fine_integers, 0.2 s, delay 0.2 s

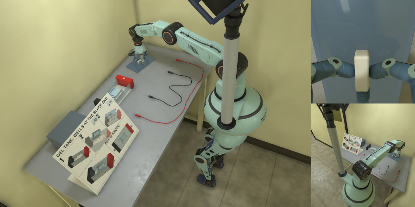R 670 -169 12, -1 0 -100, 75 -66 -1, 20, tips 0 -18 132, 13 8 132, -18 10 132. Base. Camera -200 946 1078, 39 -55 -74, -86 -49 -9
67028,-16943,1194,-28603,-12879,163,2017,0,-1843,13222,1343,803,13229,-1754,999,13191,0,0,0

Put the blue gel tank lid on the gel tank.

66988,-13844,5499,-28503,-13237,186,465,0,-1508,13016,876,429,12923,-1454,799,12991,-16,18,0
